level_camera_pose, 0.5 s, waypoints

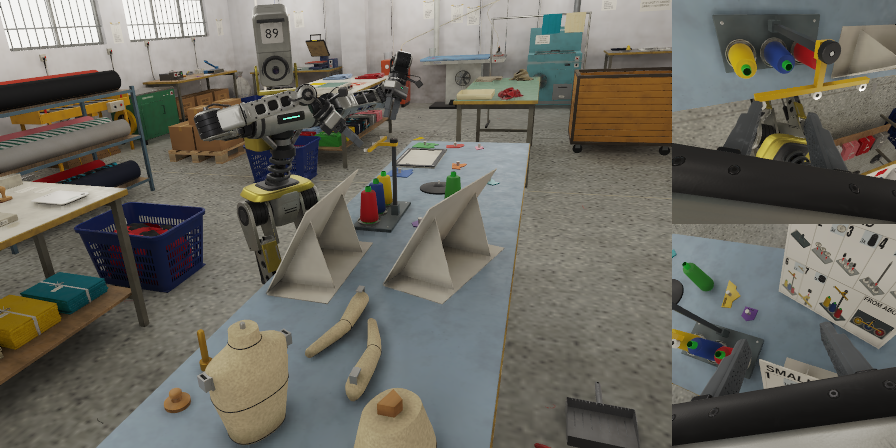R 43 336 1546, 70 71 8, 12 0 -99, 75. L 185 333 1927, -27 93 -25, -53 -36 -77, 47. Base. Camera 712, -2 37 93, 100 6 0
R511584636570571508512500401075 L546583732473593475447464423047 B500500500

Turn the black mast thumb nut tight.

R511584636570571508512499401075 L546581742478594476448467421047
